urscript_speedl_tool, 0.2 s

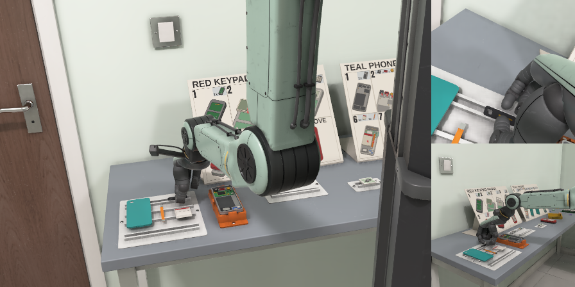R -129 544 1004, -21 98 -2, -9 0 100, 4, tips 23 40 128, 24 73 131, 8 52 90, -13 49 80. Base. Camera 1350, -2 37 93, 100 6 0

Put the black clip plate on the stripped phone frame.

speedl(in_tool([0.002, 0.000, -0.006, 0.00, 0.00, 0.00]), a=5)
rq_move(255)
set_thumb([-0.001, 0.022, -0.003])
set_index([0.000, -0.019, 0.000])
set_middle([0.000, 0.000, 0.000])
set_ring([0.000, 0.000, 0.000])
set_base([0.000, 0.000, 0.00])
